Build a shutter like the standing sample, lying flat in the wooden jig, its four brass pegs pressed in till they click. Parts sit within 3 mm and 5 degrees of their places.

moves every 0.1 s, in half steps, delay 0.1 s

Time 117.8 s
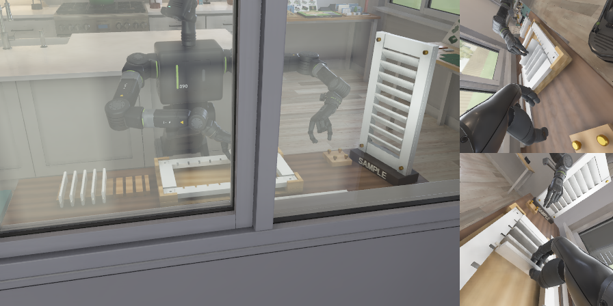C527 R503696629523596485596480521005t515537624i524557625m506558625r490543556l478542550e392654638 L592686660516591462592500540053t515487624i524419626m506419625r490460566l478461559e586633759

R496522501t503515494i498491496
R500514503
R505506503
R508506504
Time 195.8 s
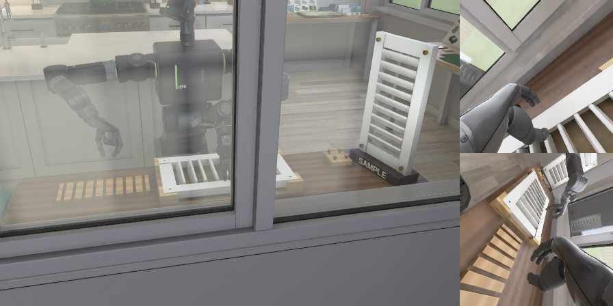C527 R389677603502591458600500506023t515528625i524565625m506566626r490540566l478539559e323632683 L494692597504600500477501597054t515488625i523419626m506419626r490460563l478460556e544636676

Lt500499500r500500502l500500502
hold
Lr500500501l500500501
L511498507t500495500i500505500m500506500l501501501
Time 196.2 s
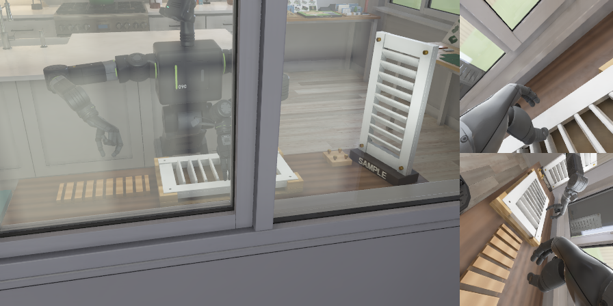C527 R389677603502591458600500506023t515528625i524565625m506566626r490540566l478539559e323632683 L494691597504600500477501597053t515487625i523419626m506419626r490460566l478460558e544636676

L525498516500502503500t500489500i500511500m500512500
L548498531t500489500i500512500m500513500e546494529
L572498545500504500500t500490500i500506500m500506500e566490547
L588498555500504500500t500496500i500505500m500504500e576494560
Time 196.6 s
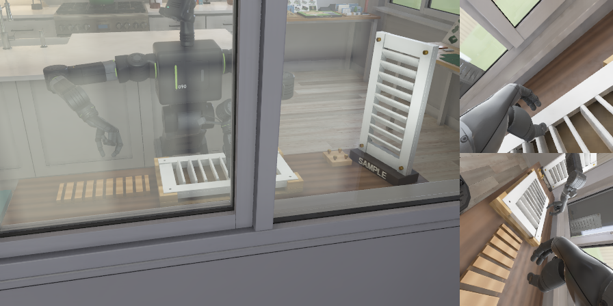C527 R389677603502591458600500506023t515528625i524565625m506566626r490540566l478539559e323632683 L501691601503600500478501598031t515477625i523430626m507431626r490460566l479461559e550636679

L593500559501504502500t500499499i500502499m500502499e577500571
L596500559501504502500t501493498i500506499m500506498r500500499l500500499e574496577
L597498558501504502500t500498500i500501500m500501500r499500500l500500501e568492582
L597500561501504502500r500500501e564498590
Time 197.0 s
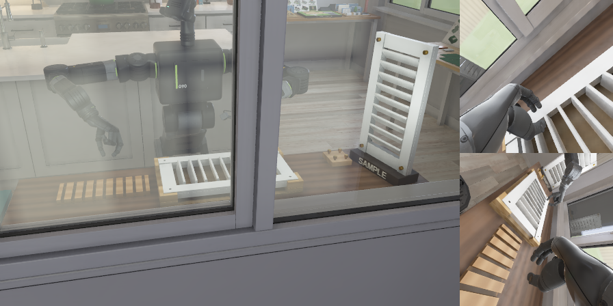C527 R389677603502591458600500506023t515528625i524565625m506566626r490540566l478539559e323632683 L521692613503600500481500598020t515471624i523435625m506436625r490460566l479461559e567635694

L596498559500504500500r500500501l500500501e554494587
L597500561500504500500m500499500e549494594
L599498560501504502500e542494594
L597498558500504503500e534492593
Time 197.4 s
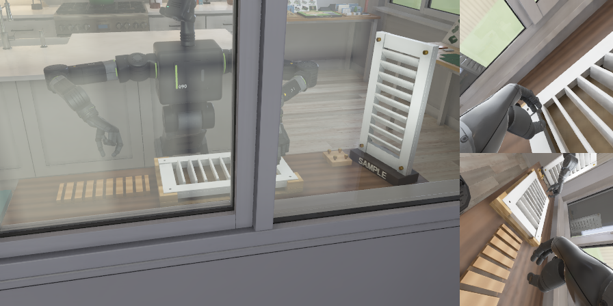C527 R389677603502591458600500506023t515528625i524565625m506566626r490540566l478539559e323632683 L542692625502600500484500599023t515472625i523434625m507434625r490460567l479461560e579634713

L596500559501504502500
L596498559500504500500
L596500559500504500500
L597500558501504502500
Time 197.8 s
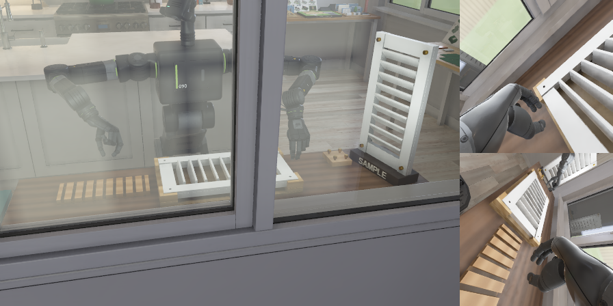C527 R389677603502591458600500506023t515528625i524565625m506566626r490540566l478539559e323632683 L565692639502600500488500599023t515472625i523434625m507434625r490460567l479461560e586632737

L597500558501504502500
L597500558498504501500
L596498559498504501500
L596498559500504500500
